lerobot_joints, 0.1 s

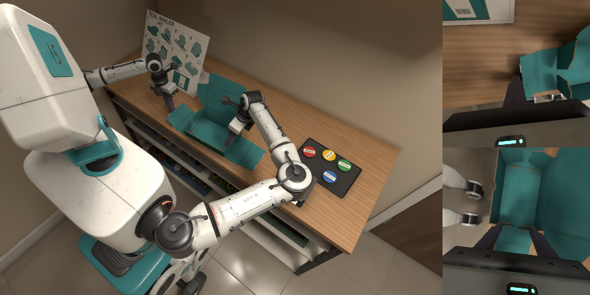R joints 91 33 -91 89 100 -77 -37, 506 -89 878, 0 26 -97, 100 2 1, 76. L joints 71 50 -70 92 84 -91 41, 499 261 831, 0 -12 -99, 3 -99 12, 0. Torso joints 301. Base. Camera -5 -419 1701, 44 34 -83, 59 -81 -2
{"right_j1.pos": 91.0, "right_j2.pos": 32.9, "right_j3.pos": -91.1, "right_j4.pos": 88.6, "right_j5.pos": 99.6, "right_j6.pos": -77.1, "right_j7.pos": -36.7, "right_grip.pos": 60, "left_j1.pos": 71.2, "left_j2.pos": 50.0, "left_j3.pos": -70.2, "left_j4.pos": 91.7, "left_j5.pos": 83.6, "left_j6.pos": -90.8, "left_j7.pos": 40.9, "left_grip.pos": 0, "t1.pos": 300.8, "forward.pos": 0.0, "left.pos": 0.0, "turn_left.pos": 0.0}

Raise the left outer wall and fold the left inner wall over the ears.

{"right_j1.pos": 89.8, "right_j2.pos": 32.5, "right_j3.pos": -91.7, "right_j4.pos": 88.6, "right_j5.pos": 98.8, "right_j6.pos": -76.1, "right_j7.pos": -37.0, "right_grip.pos": 32, "left_j1.pos": 71.3, "left_j2.pos": 49.9, "left_j3.pos": -70.2, "left_j4.pos": 91.7, "left_j5.pos": 83.6, "left_j6.pos": -90.9, "left_j7.pos": 40.9, "left_grip.pos": 0, "t1.pos": 300.2, "forward.pos": 0.0, "left.pos": -0.1, "turn_left.pos": 0.0}
